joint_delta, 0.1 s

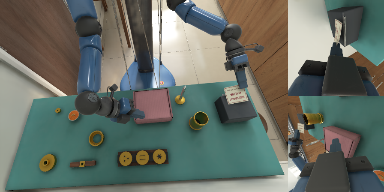R joints -6 28 66 42 -90 -8, 600 -16 117, -1 67 -74, 26 -71 -65, 0. L joints 36 -11 106 35 -41 -154, 504 424 119, 87 17 -47, -50 31 -81, 0. Torso joints 733. Base. Camera 770 32 658, -43 -5 -90, 5 100 -8

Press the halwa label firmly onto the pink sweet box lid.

R500499502500499500500 L501500556479440562500 B500500500
